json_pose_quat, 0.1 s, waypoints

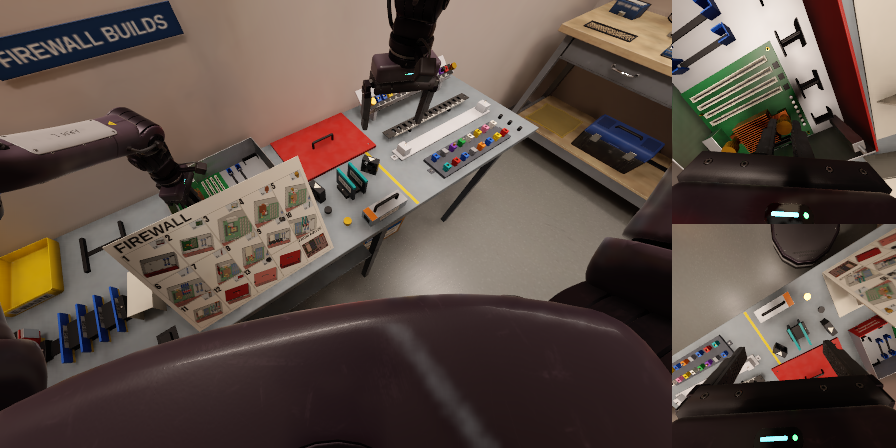R 536 -203 339, 0 0 -100, 0 100 0, 110. L 595 353 65, 0 0 -100, -100 7 0, 21. Base. Camera 123 -10 665, 48 -8 -87, -17 -99 0
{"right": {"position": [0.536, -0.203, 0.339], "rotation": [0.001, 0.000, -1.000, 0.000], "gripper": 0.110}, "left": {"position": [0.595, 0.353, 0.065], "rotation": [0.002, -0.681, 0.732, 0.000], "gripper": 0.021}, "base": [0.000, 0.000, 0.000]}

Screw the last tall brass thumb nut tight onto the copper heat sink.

{"right": {"position": [0.536, -0.203, 0.338], "rotation": [0.000, 0.000, -1.000, 0.000]}, "left": {"position": [0.594, 0.352, 0.066], "rotation": [0.000, -0.671, 0.742, 0.000], "gripper": 0.010}, "base": [0.000, 0.000, 0.001]}
